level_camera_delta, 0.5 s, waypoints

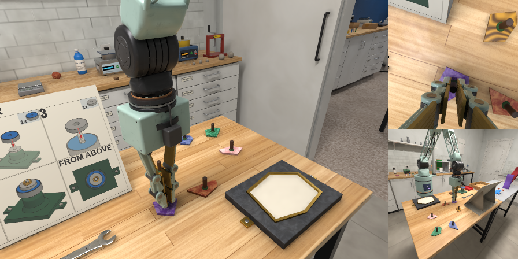R -85 405 413, 0 100 0, 71 0 70, 11. Camera 446, -2 48 88, 100 3 0

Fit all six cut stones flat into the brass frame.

R520460500500501500489
